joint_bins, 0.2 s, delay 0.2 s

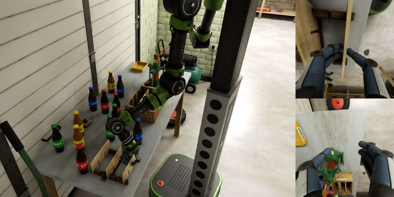R joints 52 15 82 36 -80 113, 446 -579 244, 0 0 -100, -97 -24 0, 68, tips 0 -43 145, 12 42 147, -12 42 147. L joints 63 -4 75 -31 -97 -49, 157 493 71, 0 0 -100, -98 -20 0, 8, tips 0 12 146, 12 -13 146, -12 -13 146. Torso joints 837. Base. Camera -341 1167 1040, 43 -71 -56, -85 -53 2

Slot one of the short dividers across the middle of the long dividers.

128 128 128 128 128 128 138 128 128 128 128 128 128 128 128 128 128 126 136 127 124 125 0 128 126 127 128 129 128 128 129 128 128 128 128 128
